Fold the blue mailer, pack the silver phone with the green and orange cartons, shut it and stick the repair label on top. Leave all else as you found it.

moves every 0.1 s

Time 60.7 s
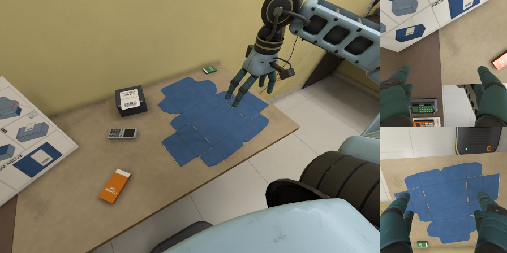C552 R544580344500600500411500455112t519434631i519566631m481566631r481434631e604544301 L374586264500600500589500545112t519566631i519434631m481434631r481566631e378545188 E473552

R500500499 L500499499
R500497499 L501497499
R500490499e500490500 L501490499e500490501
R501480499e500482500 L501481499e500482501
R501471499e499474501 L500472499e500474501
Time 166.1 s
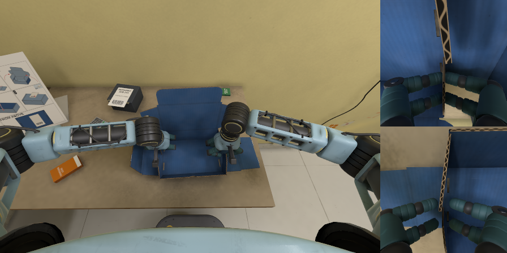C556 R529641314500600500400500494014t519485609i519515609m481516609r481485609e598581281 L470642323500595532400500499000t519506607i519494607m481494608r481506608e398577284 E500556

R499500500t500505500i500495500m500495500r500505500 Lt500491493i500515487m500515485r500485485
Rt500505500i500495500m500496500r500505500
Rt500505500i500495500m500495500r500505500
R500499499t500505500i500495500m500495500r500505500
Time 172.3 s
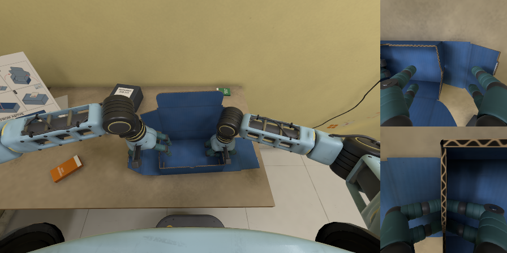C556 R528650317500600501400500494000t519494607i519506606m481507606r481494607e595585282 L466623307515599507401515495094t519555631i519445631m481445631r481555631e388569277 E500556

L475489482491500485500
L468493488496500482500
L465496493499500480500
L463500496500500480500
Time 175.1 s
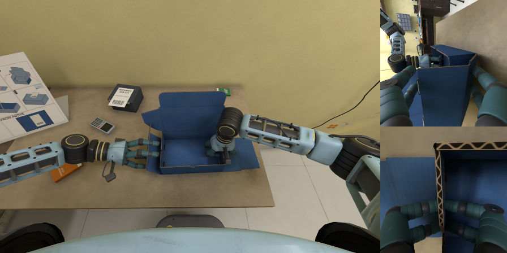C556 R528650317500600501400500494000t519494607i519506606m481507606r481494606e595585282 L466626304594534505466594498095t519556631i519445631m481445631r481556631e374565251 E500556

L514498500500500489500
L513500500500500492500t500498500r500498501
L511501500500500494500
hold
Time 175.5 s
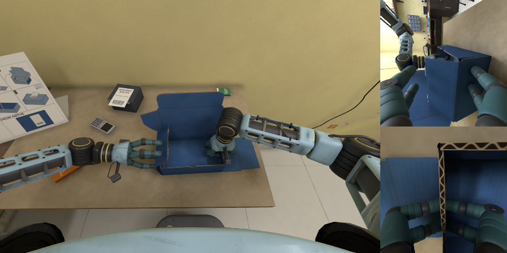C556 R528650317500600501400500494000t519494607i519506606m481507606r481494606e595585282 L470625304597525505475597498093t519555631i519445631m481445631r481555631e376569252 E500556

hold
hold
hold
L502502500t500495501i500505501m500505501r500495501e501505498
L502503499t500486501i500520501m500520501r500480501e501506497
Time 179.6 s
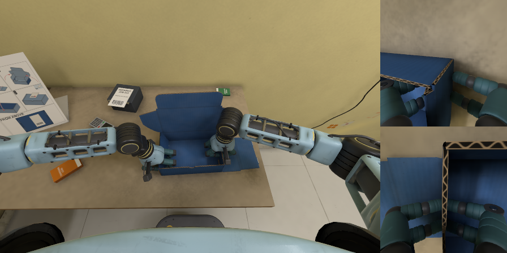C556 R527650317500600501400500494000t519494607i519506606m481507606r481494606e595585282 L474648304529596501404529495020t519518608i519482610m481482609r481517609e389573277 E500556

L497503500500500511500t500489494m500516489
R501505499 L498501500500500506500i500514491m500514491r500486491
Lt500494497m500511493
Li500511492r500489492
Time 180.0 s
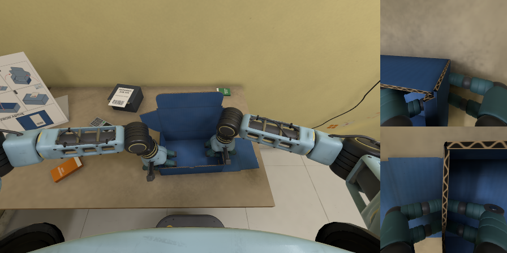C556 R528650317500600501400500494000t519494607i519506606m481507606r481494606e595585282 L473649304519598501402519494008t519512606i519488607m481488607r481512607e393573281 E500556

Lt500494497m500511492
Lt500494496i500512491r500488491
Lm500512491
Lr500487490
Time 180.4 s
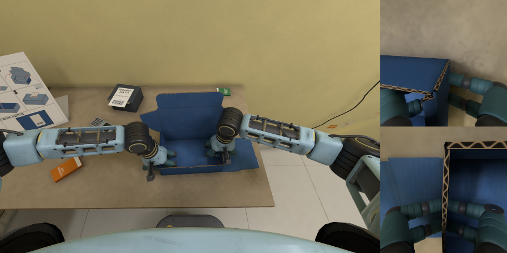C556 R528650317500600501400500494000t519494607i519506606m481507606r481494606e595585282 L473649304519598501402519494007t519512606i519489607m481489607r481512607e393573281 E500556

Lt500493495i500512490m500512490
Lt500494496i500511491m500511491r500488491
Lt500496498i500508494m500508494r500491494
L502501500t500498499i500505496m500505496r500494496
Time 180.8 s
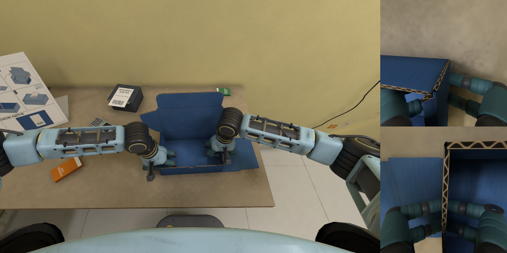C556 R528650317500600501400500494000t519494607i519506606m481507606r481494606e595585282 L473649304519598501402519494007t519512606i519489607m481489607r481512607e393573281 E500556

Lt500499500i500503498m500503498r500496498
Lt500500501i500502499m500502499r500497499
Lt500500501i500501499m500501499r500498499
Lt500500501i500501499m500501499r500498499
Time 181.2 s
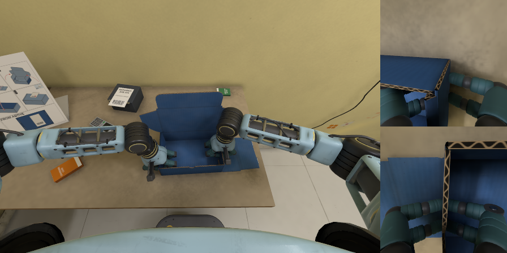C556 R528650317500600501400500494000t519494607i519506606m481507606r481494606e595585282 L473649304519598501402519494009t519513607i519487608m481487608r481513608e393574281 E500556

Li500501499m500501499r500499499
Li500501499m500501499
Rt500505496i500492494m500492494r500508494 Lt500501500i500500499m500500499
Rt500500501i500500501m500500501r500500501
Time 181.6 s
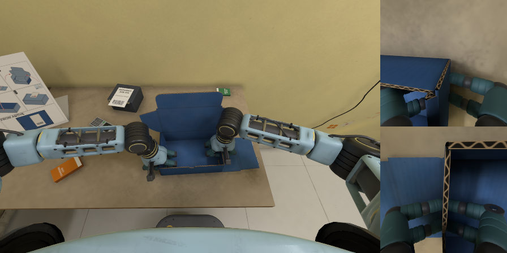C556 R528650317500600501400500494000t519494607i519507606m481507606r481494607e595585282 L473649304519598501402519495011t519514607i519486608m481486608r481514608e393574281 E500556

Rt500498500i500502500m500502500r500498500
Rt500496500i500504500m500504500r500496500 Li500501500m500501500
Rt500489500i500510500m500511500r500489500 Lr500499499
Rt500484500i500518501m500518501r500482501 Lr500499500
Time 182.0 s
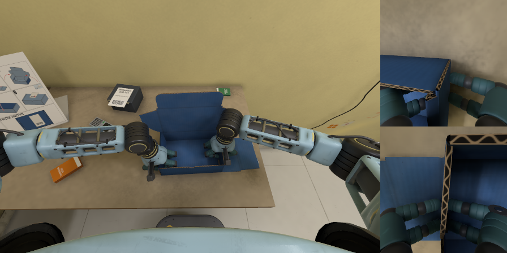C556 R528651316500600500400500494011t519486607i519513607m481514607r481487607e595585281 L473649304519598501402519494012t519514607i519486608m481486608r481514607e393573280 E500556

Rt500486502i500514502m500513502r500485502 L500500498
Rt500492502i500508502r500492502
Rt500498501i500502501m500502501
hold
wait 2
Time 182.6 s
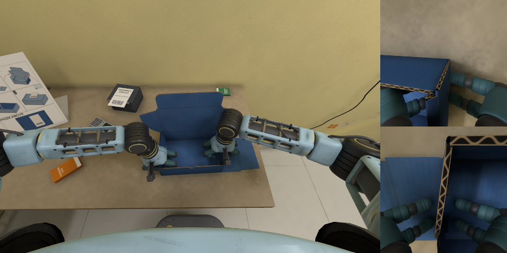C556 R528651316500600500400500494032t519476609i519524609m481524609r481476609e595585281 L473649303519598501402519495012t519514607i519486608m481486608r481514608e393573280 E500556

R500488499
R500469499
R497451499500500501500t500505500i500495500m500495500r500505500
R493442500500500502500e502480511
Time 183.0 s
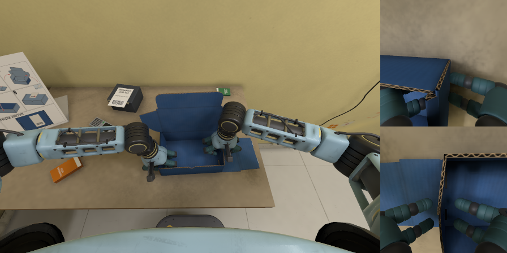C556 R527641316499600501400499494028t519478609i519522609m481522609r481478609e596583282 L473649303519598501402519495012t519514607i519486608m481486608r481514608e393573280 E500556

R481446502501500506500t500505500i500495500r500505500
R466459505503500514500t500505500i500495500m500495500r500505500 Lt500499500
R452472507504501521500t500505500i500495500m500495500r500505500
R444480508505501525500t500505500i500495500r500505500
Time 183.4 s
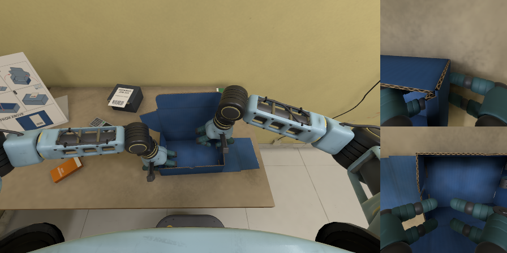C556 R516628318484599504401484495016t519485609i519516609m481517609r481484609e595579285 L473649303519598501402519495012t519514607i519486608m481486608r481514608e393574280 E500556

R441483508505502526500t500505500i500495500m500495500r500505500
R439486507505502526500t500505500i500495500m500495500r500505500
R438490505504502525500t500505500i500495500r500505500
R438494503503501523500t500505500i500495500m500496500r500505500
